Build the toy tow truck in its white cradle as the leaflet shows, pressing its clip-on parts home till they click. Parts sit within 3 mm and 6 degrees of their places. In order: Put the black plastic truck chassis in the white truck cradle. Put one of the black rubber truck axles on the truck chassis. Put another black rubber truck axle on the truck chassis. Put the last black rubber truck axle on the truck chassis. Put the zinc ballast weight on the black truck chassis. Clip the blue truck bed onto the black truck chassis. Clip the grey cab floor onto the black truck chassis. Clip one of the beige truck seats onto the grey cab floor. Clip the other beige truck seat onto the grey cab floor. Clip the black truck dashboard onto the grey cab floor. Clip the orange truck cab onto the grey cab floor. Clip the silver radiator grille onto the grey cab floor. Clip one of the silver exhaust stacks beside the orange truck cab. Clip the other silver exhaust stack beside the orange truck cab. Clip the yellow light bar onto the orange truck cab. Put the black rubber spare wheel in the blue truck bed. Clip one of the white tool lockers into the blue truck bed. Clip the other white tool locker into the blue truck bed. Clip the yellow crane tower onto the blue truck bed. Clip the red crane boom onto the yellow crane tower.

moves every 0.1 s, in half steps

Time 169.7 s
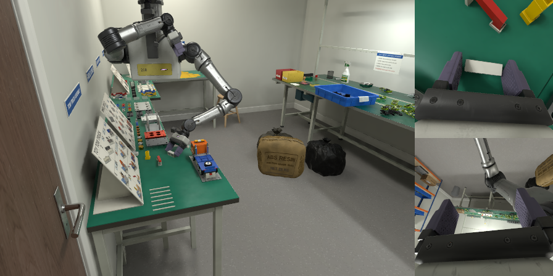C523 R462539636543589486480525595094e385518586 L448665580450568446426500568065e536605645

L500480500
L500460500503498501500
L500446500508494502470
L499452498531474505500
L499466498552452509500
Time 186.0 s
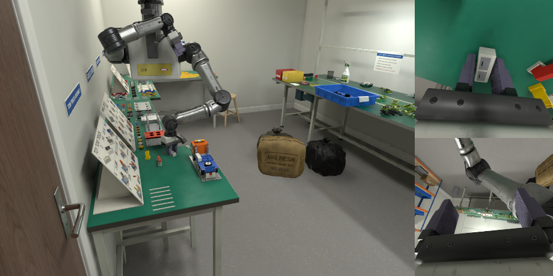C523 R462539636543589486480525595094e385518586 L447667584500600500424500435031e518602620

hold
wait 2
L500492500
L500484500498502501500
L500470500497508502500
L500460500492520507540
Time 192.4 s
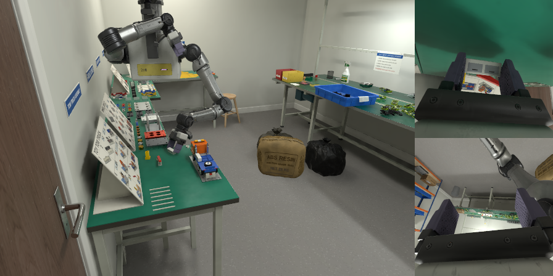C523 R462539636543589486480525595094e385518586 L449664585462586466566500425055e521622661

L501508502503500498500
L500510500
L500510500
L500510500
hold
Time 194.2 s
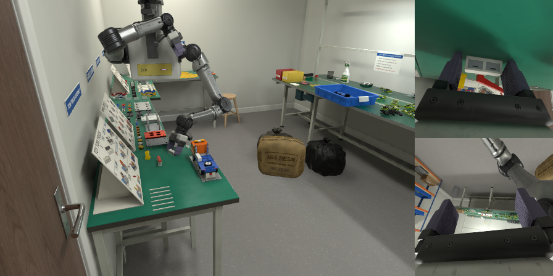C523 R462539636543589486480525595094e385518586 L449666585463587468566500425065e520622661

L500484500
L500468500
L500456500500506496470
L499452498496530481500
L499458498492556467500
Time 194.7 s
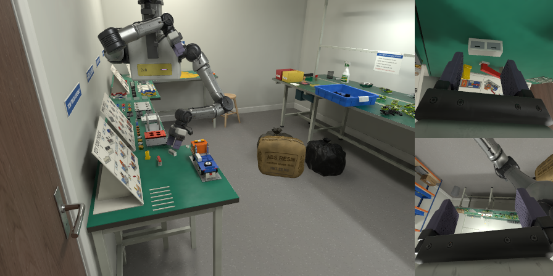C523 R462539636543589486480525595094e385518586 L448658586465589470559496419062e523620657

L498470497494570462500
L499484498495576461500
L500492500498578462500
L500496500500578465500
L499498498503578470500
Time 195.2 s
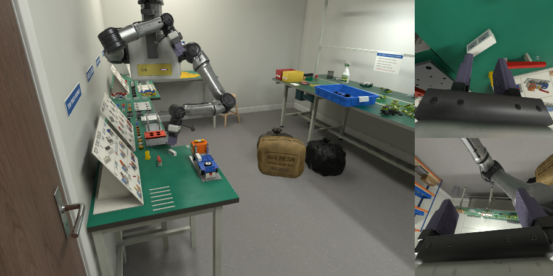C523 R462539636543589486480525595094e385518586 L448653585483598485484483403035e525611638

L497502499506580471500
L497506499508578474500
L499510498510572478500
L500514500510556485500
L500518500507538489500
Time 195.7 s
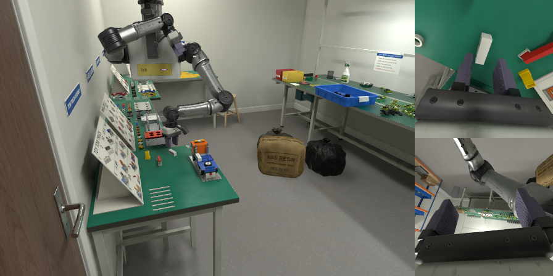C523 R462539635543589486480525595094e385518586 L448656585498600498428497430035e521604625

L500514500504520495500
hold
hold
L500512500
L500528500499498498500
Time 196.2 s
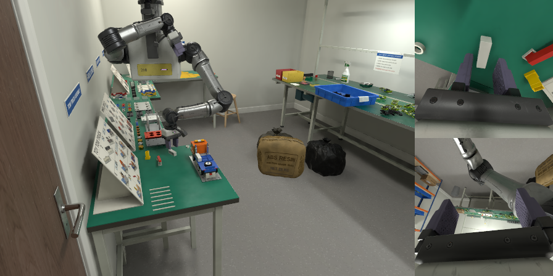C523 R462539635543589486480525595094e385518586 L448659585499600500425499434035e520604624

L499540503
L499542503
L500532500
L502518499
L502508499
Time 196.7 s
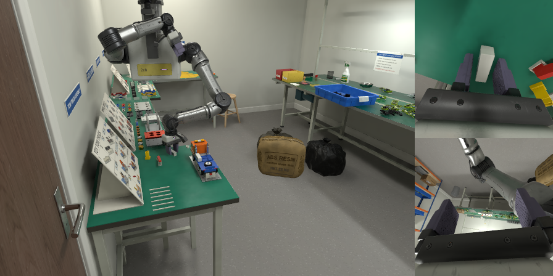C523 R462539636543589486480525595094e385518586 L448666585500600499425500434035e518607625

hold
hold
L500500500500500500465
hold
hold
hold
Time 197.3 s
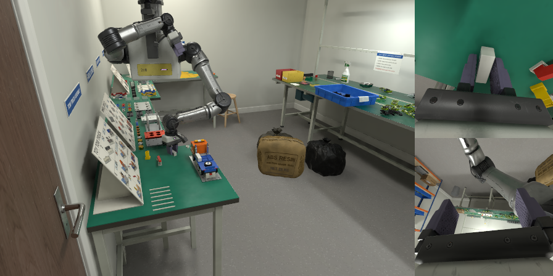C523 R462539636543589486480525595094e385518586 L448667585500600499425500434020e518607626

hold
hold
L500498500
L500494500
L500484500
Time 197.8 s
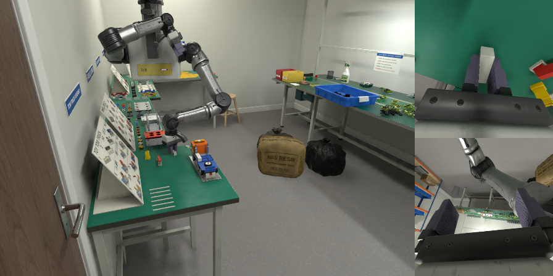C523 R462539636543589486480525595094e385518586 L448666585500600499425500434017e518607626

L500466500
L502446496
L508422493500502500500
L516406488500504500500
L526398482500508500500
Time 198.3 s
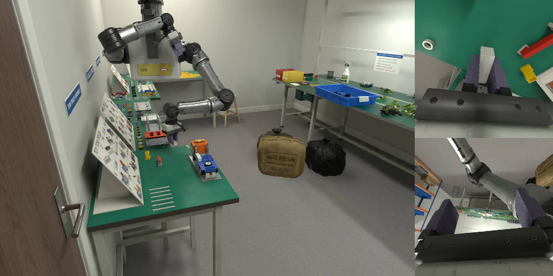C523 R462539636543589486480525595094e385518586 L451648583500600499424499435017e522601622

L537400476502510499500
L550408466502512499500
L559418458502512499500
L571430451500516500500
L578446447500518500500
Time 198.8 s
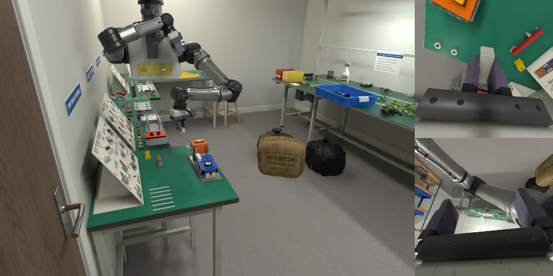C523 R462539635543589486480525595094e385518586 L463627574500600499417500444017e532587619

L585462443500518500500
L588478441502520499500
L590500440500520500500
L588520441500520500500
L583542444499518498500
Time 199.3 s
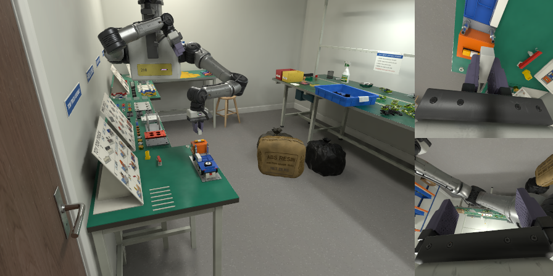C523 R462539635543589486480525595094e385518586 L486624559500600500409500460017e539579620

L574560449499518498500
L558582461500514500500
L542592473498510501500
L523586484497506499500
L510572494
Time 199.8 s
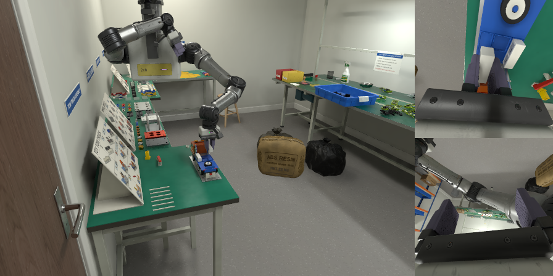C523 R462539636543589486480525595094e385518586 L500643549500600500405500470017e537583621

L501548497
L500528500
L500510500
hold
hold
L497508499500502500500
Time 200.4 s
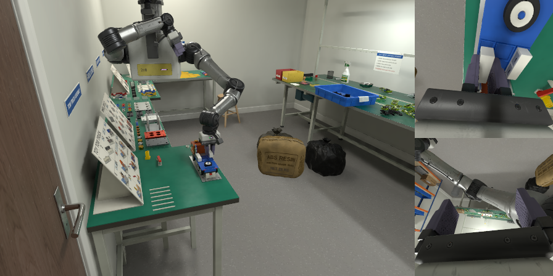C523 R462539636543589486480525595094e385518586 L500650549500600500404500470017e535586621

L497516499
L497518499
L500516500
L503514501
L503516501
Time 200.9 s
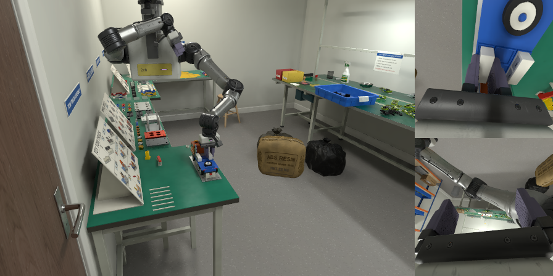C523 R462539636543589486480525595094e385518586 L500653548500600500404500471017e534587620

L501520502
L501524502
hold
hold
L500512500
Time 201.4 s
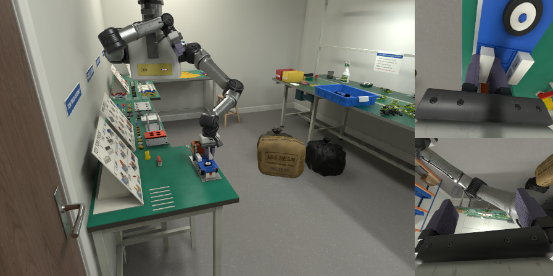C523 R462539636544589486480525595094e385518586 L500653548499600499404499471017e534587621

L498502501502500499500
L498496501
L498490501
L500486500
L502486499
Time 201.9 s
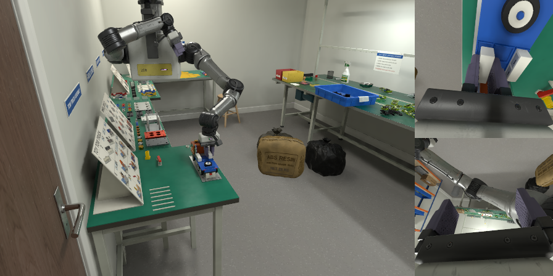C523 R462538635543589486480525595094e385518586 L500651549500600500404500471017e534587620

hold
L499496498
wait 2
L501504502
L503508501499500498500
L504510502
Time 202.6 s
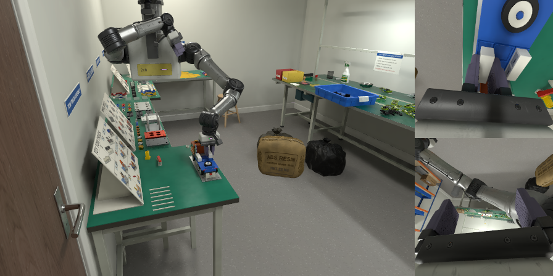C523 R462539635543589486480525595094e385518586 L500651548500600500404500471017e534586620

L503510501499500498500
hold
hold
hold
L501502502502502499500
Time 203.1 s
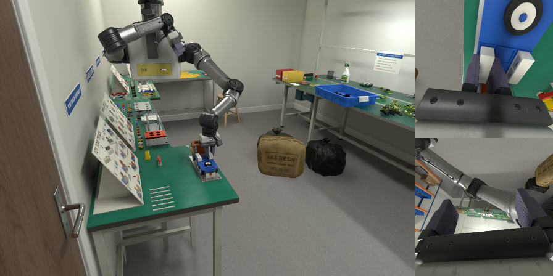C523 R462539636543589486480525595094e385518586 L500652549501600499404501471017e534587620

L501504502
L500506500502502499500
L500508500
L500510500
L501514502
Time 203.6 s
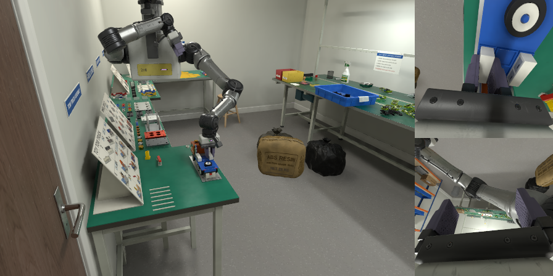C523 R462538635543589486480525595094e385518586 L500654549501600501404502473017e533587620

L501516502
L501520502
hold
hold
hold
L501510502
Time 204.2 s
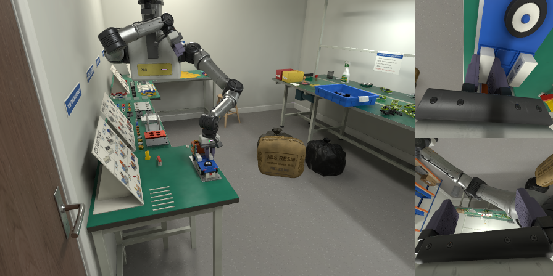C523 R462539636543589486480525595094e385518586 L500654549501600500404501473017e533587620

L500502500499500498511
L500500500
hold
hold
hold
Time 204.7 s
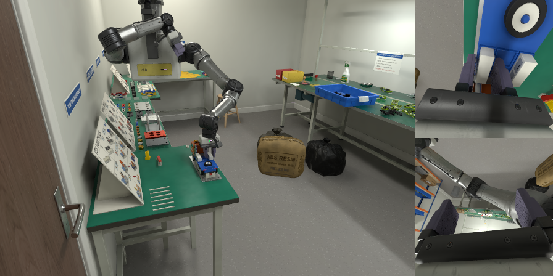C523 R462538635543589486480525595094e385518586 L500654549502600500404502473028e533587620

hold
hold
L500494500
L500484500
L500464500
L497448502500500500506
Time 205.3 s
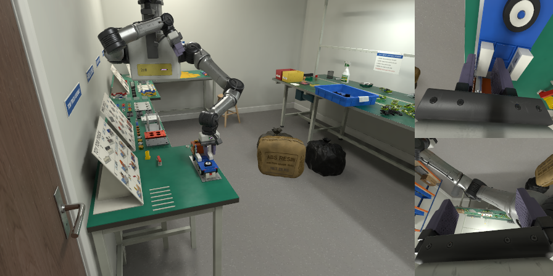C523 R462539636543589486480525595094e385518586 L500650549502600500404502473028e535586620

L480430505500502500500
L459420510501504502500
L433428517501506502500
L416444522500506500500
L402462528500506500500
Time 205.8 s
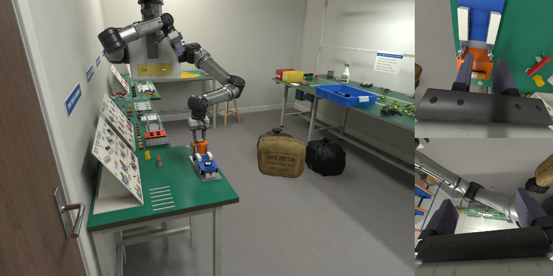C523 R462539635543589486480525595094e385518586 L485631553502600499403501476034e536581618

L400474527501508502500
L397484526501508502500
L395492527500508500500
L396500529500508500500
L396506529501508502500
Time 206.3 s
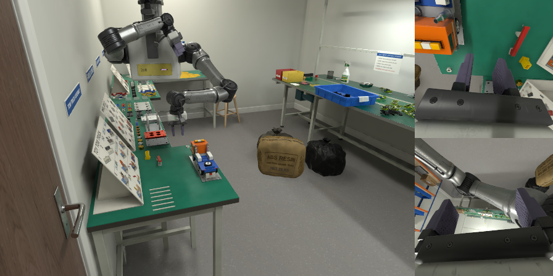C523 R462539635543589486480525595094e385518586 L461628560501600499401501483034e524585611

L396512529501508502500
L395518527500508500500
L398526528500508500500
L400532527500508500500
L406542526500508500500
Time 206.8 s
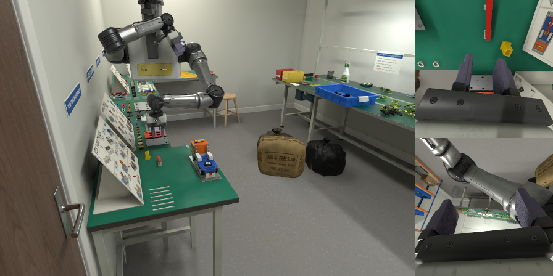C523 R462539636543589486480525595094e385518586 L432635568501600499400501491034e506592605

L410550525501506502500
L424562522501506502500
L440568517
L464562510
L482548506498502501500
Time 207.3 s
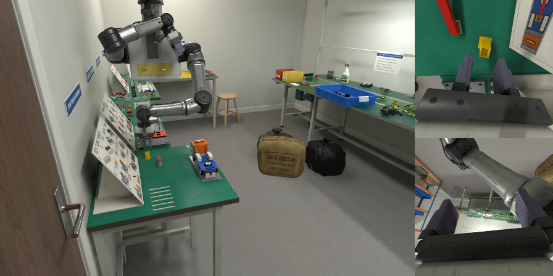C523 R462539636543589486480525595094e385518586 L416649572501600500400501494034e491599606

L496526500
hold
hold
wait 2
L501514502
L501530502502498499500
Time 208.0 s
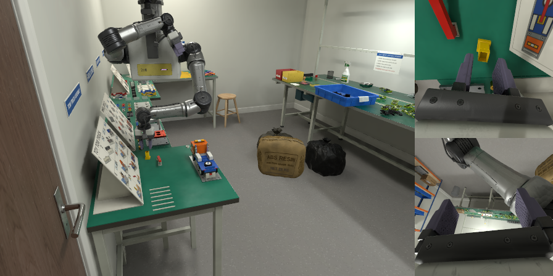C523 R462539635543589486480525595094e385518586 L416654572500600499400500495034e490601607

L501542502
L500542500
L500532500
L500520500
hold
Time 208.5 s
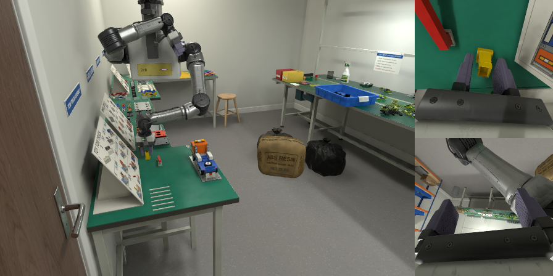C523 R462539636543589486480525595094e385518586 L416663573501600500400501494034e488603609

hold
hold
L500500500500500500466
hold
hold
hold
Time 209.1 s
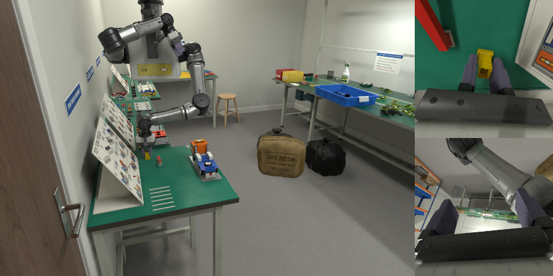C523 R462539636543589486480525595094e385518586 L416663573501600500400501494019e488603609

hold
hold
L500496500
L500492500
L502478499
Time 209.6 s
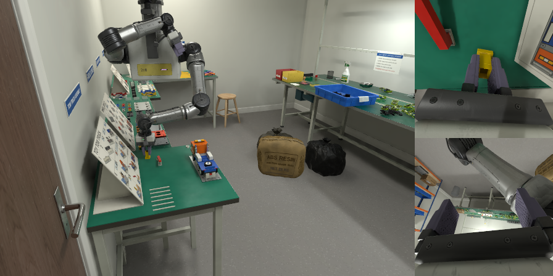C523 R462539636543589486480525595094e385518586 L416662573501600500400501494017e488603609

L502458499
L510434497
L521416492500498500500
L537408485500496500500
L553408480500496500500
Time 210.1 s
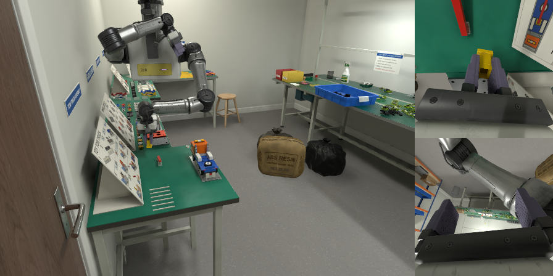C523 R462539636543589486480525595094e385518586 L420644571500600500400500493017e495597605

L568418474500494500500
L579430472502492499500
L587442469502492499500
L592452466500492500500
L597462463500492500500
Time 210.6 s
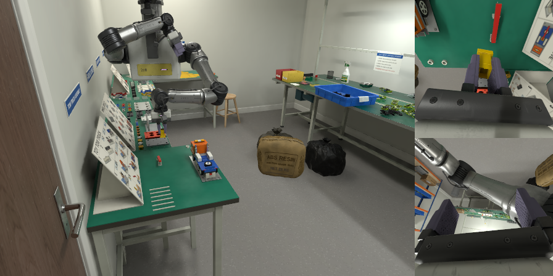C523 R462539635544589486480525595094e385518586 L443626562500600500401500486017e511587604

L600470464500492500500
L601480463502492499500
L603490462500490500500
L603500462500490500500
L605508461500490500500
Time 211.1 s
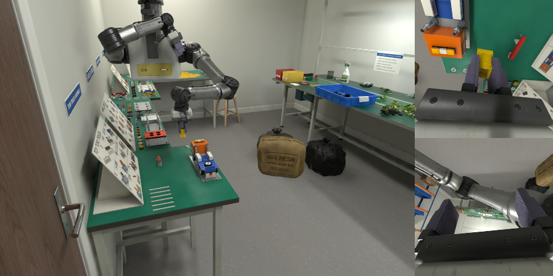C523 R462539636544589486480525595094e385518586 L470622552500600500402500478017e526581610

L601520463500492500500
L598534465500492500500
L588552468499492498500
L574572472499494498500
L550580482499496498500
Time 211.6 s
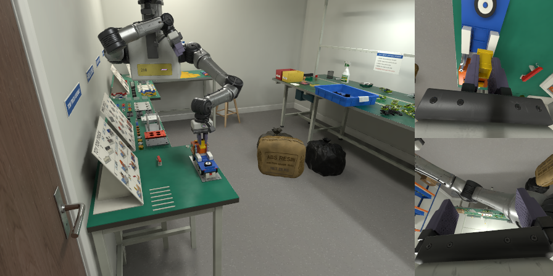C523 R462539635543589486480525595094e385518586 L493635544500600501404500471017e532581614

L523574491
L506558499
L500536500
L498518501
hold
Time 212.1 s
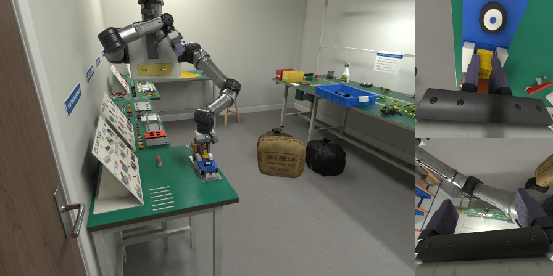C523 R462539636543589486480525595094e385518586 L495646543501600500404501471017e530585615

hold
hold
L499508498501498502500
L497514499
L497518499
L500516500
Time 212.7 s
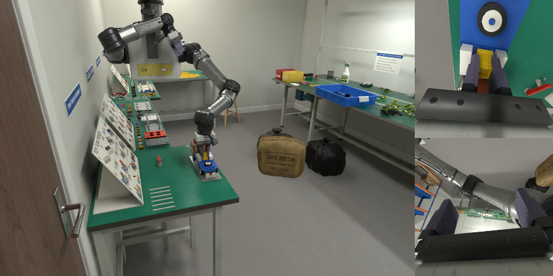C523 R462539636543589486480525595094e385518586 L494648543500600501405500470017e529586615

L501514502
L501518502
L501522502500500500500
L501526502
hold
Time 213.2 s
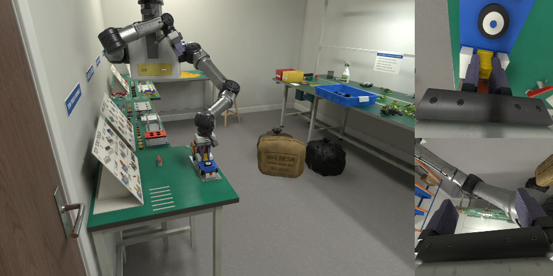C523 R462539636543589486480525595094e385518586 L495650543499600501405500470017e528587615

hold
L498508501
L500502500501500502510
L500500500
hold
hold
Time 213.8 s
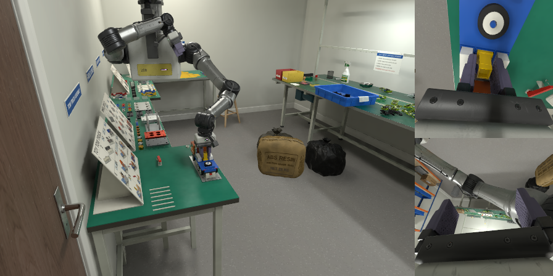C523 R462539635543589486480525595094e385518586 L495650543499600501405499470027e528587615

hold
L498492501
L500484500
L499466498
L496450500
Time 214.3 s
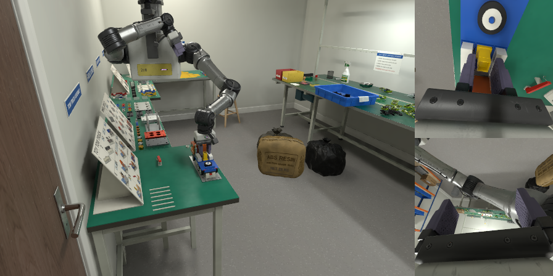C523 R462539636543589486480525595094e385518586 L494646543499600501405499470027e529586615

L475436508
L448434519
L422450530500500500500
L409470535
L401488538
